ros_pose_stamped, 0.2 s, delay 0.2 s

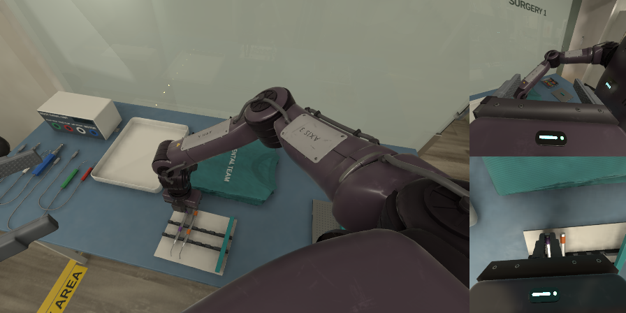R 499 -86 872, 0 -1 -100, -73 -68 0, 9. L 364 90 1369, 8 -99 -7, -99 -9 7, 110. Base. Camera 120 -39 1608, 52 -33 -78, -53 -85 0
right_pose: {position: {x: 0.4990, y: -0.0863, z: 0.8720}, orientation: {x: 0.917, y: -0.399, z: 0.003, w: 0.002}}
right_gripper: {position: 0.0090}
left_pose: {position: {x: 0.3638, y: 0.0899, z: 1.3693}, orientation: {x: 0.555, y: -0.477, z: 0.486, w: 0.478}}
left_gripper: {position: 0.1100}
base: {forward: 0.0000, left: 0.0000, turn_left: 0.000}

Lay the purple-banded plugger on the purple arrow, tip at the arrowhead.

right_pose: {position: {x: 0.4971, y: -0.0911, z: 0.9213}, orientation: {x: 0.913, y: -0.408, z: 0.001, w: 0.000}}
right_gripper: {position: 0.0063}
left_pose: {position: {x: 0.3638, y: 0.0898, z: 1.3693}, orientation: {x: 0.555, y: -0.477, z: 0.486, w: 0.478}}
